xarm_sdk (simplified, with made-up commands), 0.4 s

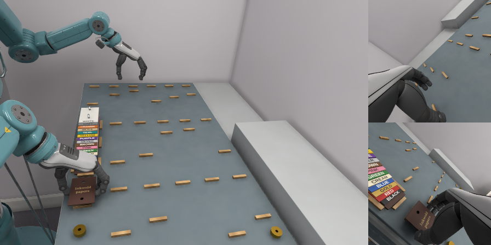R 334 -162 39, 0 0 -100, 100 0 0, 52, tips 17 13 125, 22 81 126, 3 81 126. L 483 359 104, 0 -1 -100, -100 0 0, 66, tips 15 -7 124, 21 -87 126, 4 -87 125. Base. Camera 413 -629 512, 26 81 -52, 97 -24 10
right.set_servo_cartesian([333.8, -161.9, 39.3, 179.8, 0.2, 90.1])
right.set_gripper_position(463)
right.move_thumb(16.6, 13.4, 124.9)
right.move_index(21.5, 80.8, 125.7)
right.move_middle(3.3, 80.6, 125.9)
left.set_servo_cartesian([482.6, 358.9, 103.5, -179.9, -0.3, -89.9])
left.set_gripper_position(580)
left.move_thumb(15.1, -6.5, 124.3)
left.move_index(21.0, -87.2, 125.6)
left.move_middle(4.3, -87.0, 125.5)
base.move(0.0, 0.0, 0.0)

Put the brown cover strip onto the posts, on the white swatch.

right.set_servo_cartesian([334.2, -118.2, 88.1, 179.8, 0.3, 90.0])
right.set_gripper_position(331)
right.move_thumb(16.5, 19.6, 124.6)
right.move_index(21.5, 77.2, 125.5)
right.move_middle(3.3, 77.2, 125.5)
left.set_servo_cartesian([482.5, 358.9, 103.2, -179.9, -0.3, -89.9])
left.set_gripper_position(579)
left.move_thumb(14.9, -6.5, 124.2)
left.move_index(20.9, -87.4, 125.6)
left.move_middle(4.4, -86.8, 125.5)
